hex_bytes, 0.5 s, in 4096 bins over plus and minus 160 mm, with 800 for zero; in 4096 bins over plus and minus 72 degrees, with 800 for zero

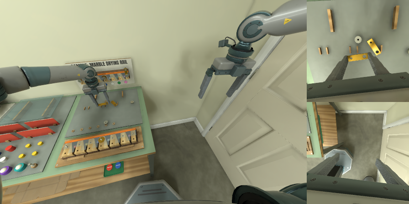R 290 319 360, 0 100 0, 100 0 7, 128. L -371 548 520, 0 100 0, 95 0 31, 70. Base. Camera 597, 0 72 70, 100 0 0

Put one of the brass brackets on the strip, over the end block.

800800800800800800000275AE275C80080346E899800800800
